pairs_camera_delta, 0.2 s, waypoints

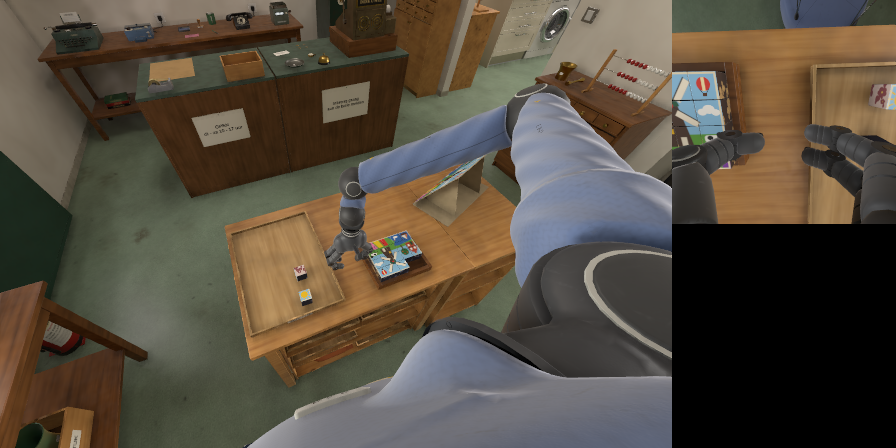R 47 137 1008, 0 64 77, -96 22 -18, 44, tips 0 -34 158, 15 33 160, -15 33 161. Base. Head -28 50. Camera 958, 0 -64 -77

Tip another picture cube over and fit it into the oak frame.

position x=-40 y=+0 z=+0 rotation rx=+0.0 ry=+12.6 rz=+15.3 grip=-1 thumb thumb_x=+0 thumb_y=+0 thumb_z=+0 index index_x=+0 index_y=+0 index_z=+0 middle middle_x=+0 middle_y=+0 middle_z=+0 | base forward=+0 left=+0 turn_left=+0.0 | head pan=+0.8 tilt=+0.0
